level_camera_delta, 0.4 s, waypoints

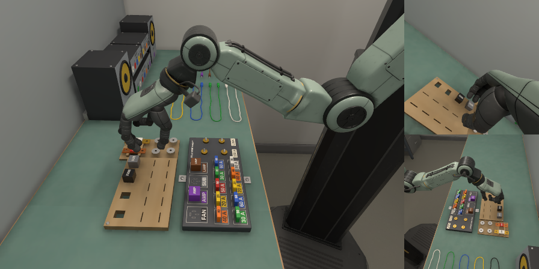R -125 389 436, 0 100 0, -100 0 0, 38, tips 19 27 148, 31 84 150, 9 85 150, -13 49 79. Base. Camera 525, 1 63 77, 100 -2 0

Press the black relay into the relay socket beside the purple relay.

R442550488500500501500t500500500i500500500m500500500r500500500
